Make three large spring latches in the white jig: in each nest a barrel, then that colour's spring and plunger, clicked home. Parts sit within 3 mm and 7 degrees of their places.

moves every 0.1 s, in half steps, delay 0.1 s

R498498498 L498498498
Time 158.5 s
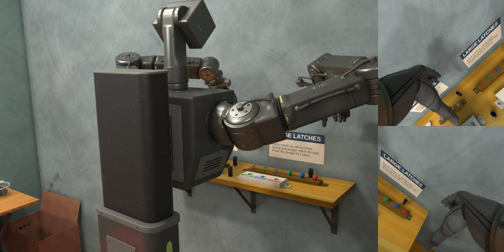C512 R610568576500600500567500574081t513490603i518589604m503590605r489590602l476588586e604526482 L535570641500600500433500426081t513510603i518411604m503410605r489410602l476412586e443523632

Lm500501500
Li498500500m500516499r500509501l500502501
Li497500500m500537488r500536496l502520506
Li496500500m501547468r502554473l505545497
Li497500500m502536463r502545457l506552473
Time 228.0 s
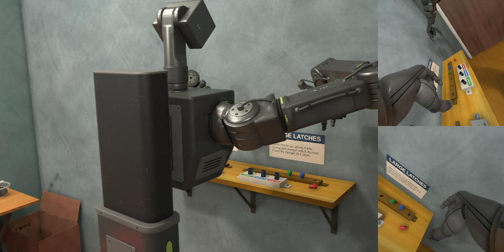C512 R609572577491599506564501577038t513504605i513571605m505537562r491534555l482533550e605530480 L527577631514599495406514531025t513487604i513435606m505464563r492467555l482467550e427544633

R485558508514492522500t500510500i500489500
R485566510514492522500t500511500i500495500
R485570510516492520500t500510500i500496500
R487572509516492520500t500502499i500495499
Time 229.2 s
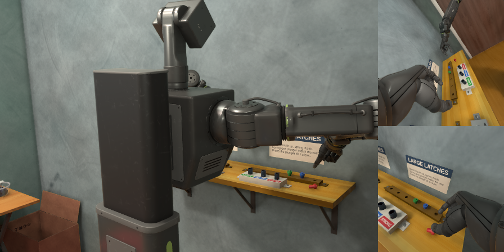C512 R602608582453584526550501586015t513520604i513558605m505537562r491534555l482533550e608550478 L527577631514599496406514531025t513487604i513435606m505464563r492467555l482467550e427544633

R500534500512494517500
R500526500511496513500
R500518498509496511500
R500510498
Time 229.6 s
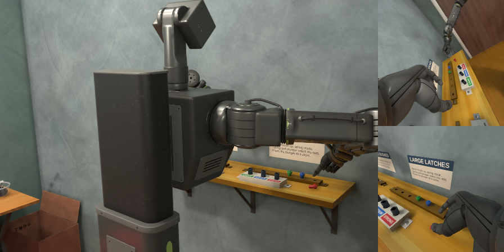C512 R602613583444578530547500588016t513520604i513559605m505537562r491534555l482533550e607556478 L527577631514599496406514531025t513487604i513435606m505464563r492467555l482467550e427544633

R498504498
hold
hold
hold
hold
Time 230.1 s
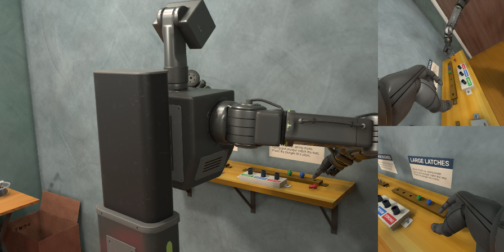C512 R602614582443577530547500588016t513520604i513559605m505537562r491534555l482533550e607558478 L527577631514599495406514531025t513487604i513435606m505464563r492467555l482467550e427544633

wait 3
R498498498
hold
hold
R496516498500502500500
R496534498500504500500
R498548498
R498548498
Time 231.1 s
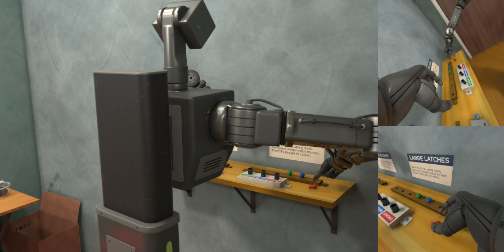C512 R602618582444577531548500588016t513520604i513559605m505537562r491534555l482533550e607559479 L527577631514599496406514531025t513487604i513435606m505464563r492467555l482467550e427544633

R498536498500502500500
R498522500
hold
hold
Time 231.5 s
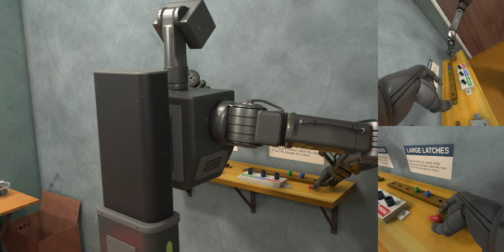C512 R602623582444577531549500587016t513520604i513559605m505537562r491534555l482533550e607562480 L527577631514599496406514531025t513487604i513435606m505464563r492467555l482467550e427544633

R498500498
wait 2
Rt500505500i500496500
hold
Rt500505500i500496500
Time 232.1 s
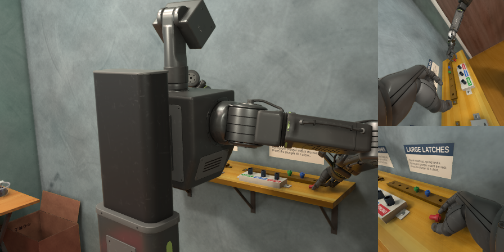C512 R602624582444577531549500587011t513523604i513556605m505537562r491534555l482533550e607562480 L527577631514599495406514531025t513487604i513435606m505464563r492467555l482467550e427544633

Rt500504500i500496500
Rt500504500i500496500
Rt500504500i500496500
Rt500502499i500497499
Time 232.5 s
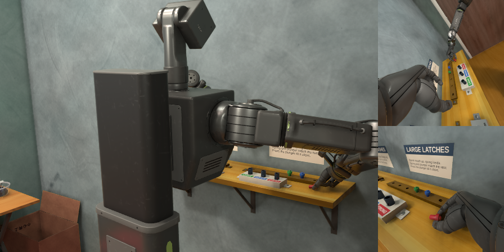C512 R602624582444577531549500587007t513526605i513554606m505537562r491534555l482533550e607562480 L527577631514599496406514531025t513487604i513435606m505464563r492467555l482467550e427544633

Rt501507498i501493498m500500499r500500499l500500499
Rt501511496i502489496m500500497r500500497l501500498
Rt501512496
Rt501512496i502489496m500500497l501500498
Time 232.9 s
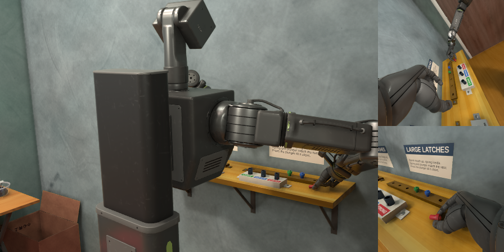C512 R602624582444577531549500587005t513527604i514552605m505537560r491534553l482533548e607562480 L527577631514599495406514531025t513487604i513435606m505464563r492467555l482467550e427544633

Ri501489497m500500497r500500498l501500498
Rr500500498
Rt501511497m500500497r500500498l500500498
hold
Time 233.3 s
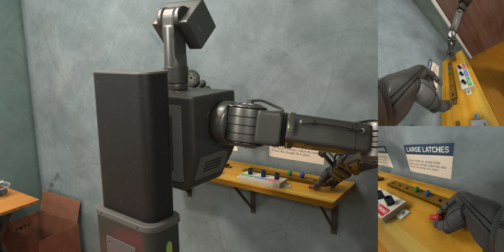C512 R602624582444577531549500587005t513527604i513553605m505537556r492534551l482533546e607562480 L527577631514599495406514531025t513487604i513435606m505464563r492467555l482467550e427544633

Ri502488496m500500498r500500498l500500498
Rm500500502
hold
Ri501489496
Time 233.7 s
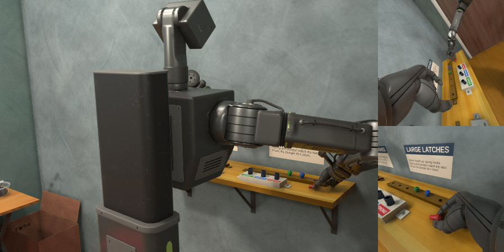C512 R602624582444577531549500587005t513527604i514552605m505537557r492533549l482533545e607562480 L527577631514599496406514531025t513487604i513435606m505464563r492467555l482467550e427544633

Rm500500503
hold
Rt501512496m500500503
Rm500500503
hold
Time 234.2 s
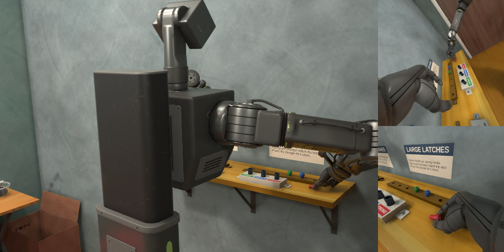C512 R602624582444577531549500587005t513527604i513552605m505537561r492533549l482533545e607562480 L527577631514599496406514531025t513487604i513435606m505464563r492467555l482467550e427544633

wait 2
Rm500499504
R498496500
R498492500m500499504
R498486498m499499504
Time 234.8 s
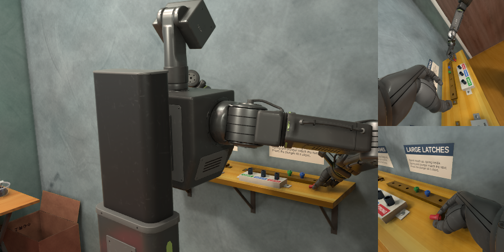C512 R602623582444577531549500587004t513527604i513552605m505536566r492533549l482533545e607562480 L527577631514599496406514531025t513487604i513435606m505464563r492467555l482467550e427544633

R500482498m499499504
R500478498m500499504
R498474500
R496470500500500498500
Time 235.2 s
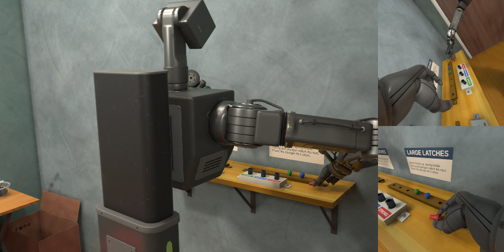C512 R602619582444577531549500587004t513527604i513552605m505534571r492533549l482533545e607560479 L527577631514599495406514531025t513487604i513435606m505464563r492467555l482467550e427544633

R494464501501498492500
R490460503497494486500
R479458508495490475500
R471460511493486467500
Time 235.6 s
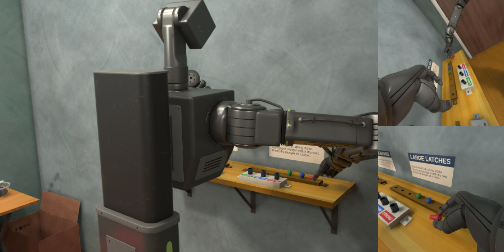C512 R601614583449581529546498589004t513527604i513552605m505534571r492533549l482533545e608555479 L527577631514599496406514531025t513487604i513435606m505464563r492467555l482467550e427544633

R462464516492484461500
R458468518492484459500
R454472519492484459500
R452476519492484459500
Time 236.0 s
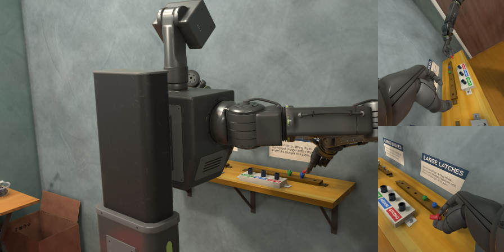C512 R594609586467592521537492593004t513527604i513552605m505534571r492533549l482533545e608549483 L527577631514599495406514531025t513487604i513435606m505464563r492467555l482467550e427544633

R452482521492484459500
R450486521492484459500
R450488521492484459500
R448490521492484459500
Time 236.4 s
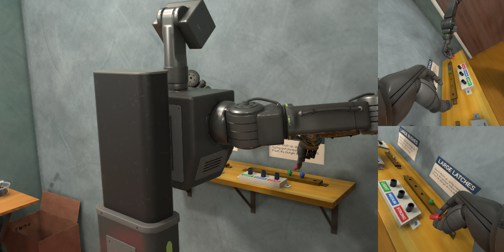C512 R586606590492599513524489597004t513527604i513552605m505534571r492533549l482533545e608546491 L527577631514599496406514531025t513487604i513435606m505464563r492467555l482467550e427544633

R450494521492484459500
R450496521492484459500
R452498519492486461500
R454500517492484461500
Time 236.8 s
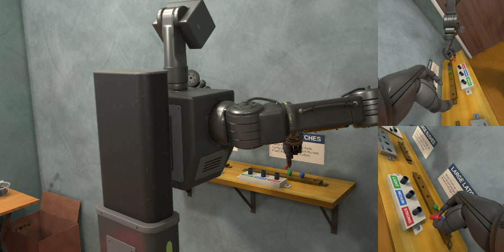C512 R578606593515598509512489599004t513527604i513552605m505534571r492533549l482533545e607544503 L527577631514599496406514531025t513487604i513435606m505464563r492467555l482467550e427544633

R460504514492484459500
R465506512492484459500
R469508511492484459500
R473510509492486459500
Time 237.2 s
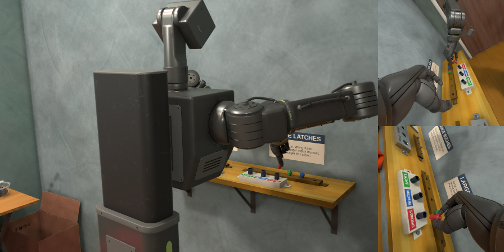C512 R573607596538592507500493600004t513527604i513552605m505534571r492533549l482533545e604542514 L527577631514599496406514531025t513487604i513435606m505464563r492467555l482467550e427544633

R477510506492484459500
R484510502492486461500
R490508501493486467500
R494506499495490473500
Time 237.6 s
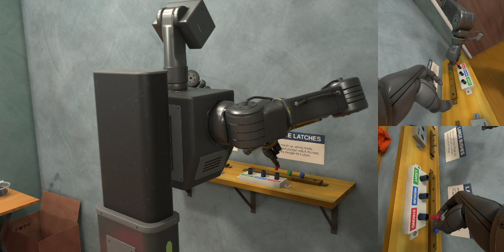C512 R571608597555583507492497600004t513527604i513552605m505534571r492533549l482533545e600541524 L527577631514599495406514531025t513487604i513435606m505464563r492467555l482467550e427544633

R496504498
hold
hold
hold
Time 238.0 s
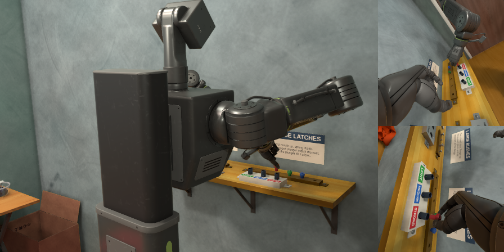C512 R571609597561579507489499599004t513527604i513552605m505534571r492533549l482533545e599540526 L527577631514599495406514531025t513487604i513435606m505464563r492467555l482467550e427544633

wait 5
R500500496
hold
hold
R502502496510500499500m500499504
R505506494520500500500
R505510492m500499504
